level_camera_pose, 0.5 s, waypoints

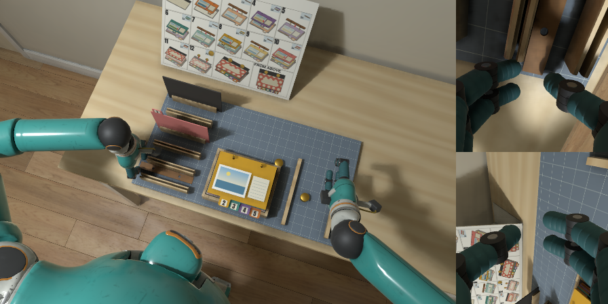R 262 873 231, 13 64 76, -10 77 -63, 19, tips 0 -18 146, 12 17 147, -12 17 146. L -256 999 287, -1 100 1, -11 1 -99, 19, tips 0 19 145, 12 -17 146, -12 -18 146. Base. Camera 1839, 0 95 30, 100 0 0
R566718308513564576490577437019t500500500i500500500m500500500 L436750322499600501489501401019t500500500i500500500m500500500 B500500500

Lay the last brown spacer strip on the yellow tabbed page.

R565718308513564576490577437019t500500499i500500499 L436752322499600501489501401019m500501500
